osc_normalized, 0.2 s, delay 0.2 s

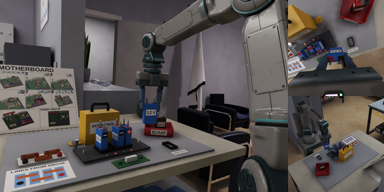R 506 -9 171, 0 0 -100, -26 -97 0, 50. Base. Camera -85 383 289, 85 -52 -12, -52 -85 6

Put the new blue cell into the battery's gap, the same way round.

[0.011, 0.062, 0.038, -0.001, 0.001, 0.223, 0.21, 0.000, 0.000, 0.000]
